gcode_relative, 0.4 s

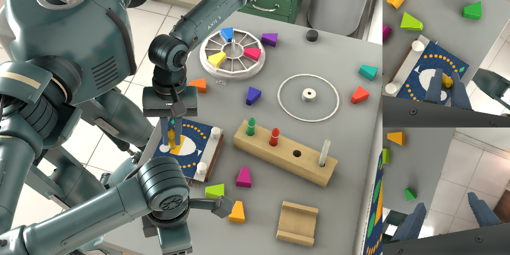R 382 -344 961, 4 2 -100, 53 -85 0, 72. L 277 -85 869, 11 -30 -95, -94 -34 0, 15. Base. Camera 537 -687 1830, -19 55 -82, 94 33 -1

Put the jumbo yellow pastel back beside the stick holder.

T2 G91 G1 X70.2 Y20.6 Z50.3 A-1.6 B-0.6 C7.3 S7.3
